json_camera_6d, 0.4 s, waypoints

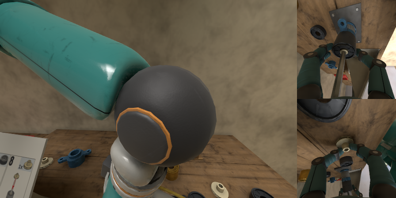R 206 313 155, -48 86 17, -15 11 -98, 20, tips 0 -15 145, 12 13 144, -12 33 146. L -58 208 185, -30 84 45, -32 36 -88, 56, tips 0 29 147, 12 -39 150, -12 -49 147. Base. Head 3 17. Camera 373, 0 -96 -29
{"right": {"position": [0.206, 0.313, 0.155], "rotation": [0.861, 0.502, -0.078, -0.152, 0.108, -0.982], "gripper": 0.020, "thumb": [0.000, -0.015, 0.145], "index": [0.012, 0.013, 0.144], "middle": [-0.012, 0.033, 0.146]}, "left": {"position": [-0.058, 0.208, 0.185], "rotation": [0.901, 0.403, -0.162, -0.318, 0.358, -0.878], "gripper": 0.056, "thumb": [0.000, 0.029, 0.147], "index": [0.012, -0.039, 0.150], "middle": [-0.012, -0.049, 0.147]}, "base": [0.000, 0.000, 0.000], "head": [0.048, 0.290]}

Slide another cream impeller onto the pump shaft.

{"right": {"position": [0.206, 0.314, 0.154], "rotation": [0.861, 0.502, -0.078, -0.152, 0.108, -0.983], "gripper": 0.004, "thumb": [0.000, -0.007, 0.142], "index": [0.012, 0.003, 0.140], "middle": [-0.012, 0.032, 0.146]}, "left": {"position": [-0.058, 0.208, 0.185], "rotation": [0.901, 0.402, -0.162, -0.318, 0.358, -0.878], "gripper": 0.061, "thumb": [0.000, 0.032, 0.147], "index": [0.012, -0.042, 0.150], "middle": [-0.012, -0.052, 0.147]}, "base": [-0.001, 0.000, 0.000], "head": [0.050, 0.290]}
